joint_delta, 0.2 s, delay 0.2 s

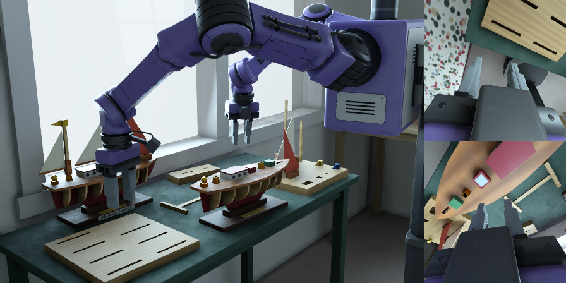R joints 109 19 58 101 -60 -77 -40, 474 -51 236, 8 -7 -99, 68 73 1, 30. L joints 136 62 13 92 -49 -67 30, 477 481 212, 0 0 -100, 4 -100 0, 45. Torso joints 832. Base. Camera -268 1235 598, 53 -81 -24, -84 -55 -2

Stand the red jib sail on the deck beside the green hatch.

R602631386606495486704500 L499500500500499501500500 B500500500
